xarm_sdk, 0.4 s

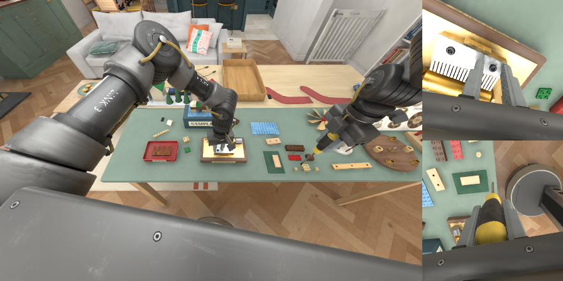R 432 -300 296, 0 0 -100, -96 -29 0, 29. L 492 42 78, -3 4 -100, -39 92 5, 25. Base. Head 10 54. Camera 122 12 667, 57 10 -81, 17 -98 0
right.set_servo_cartesian([431.8, -299.8, 295.9, -179.8, 0.1, -73.2])
right.set_gripper_position(222)
left.set_servo_cartesian([492.3, 42.1, 78.0, 177.2, -0.5, -156.7])
left.set_gripper_position(197)
base.move(0.0, 0.0, 0.0)
head.move(10.0, 54.4)

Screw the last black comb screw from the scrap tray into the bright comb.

right.set_servo_cartesian([431.7, -299.6, 296.2, -179.8, 0.1, -73.2])
right.set_gripper_position(0)
left.set_servo_cartesian([489.5, 52.5, 97.1, 173.5, -2.5, -131.9])
left.set_gripper_position(4)
head.move(9.8, 54.4)
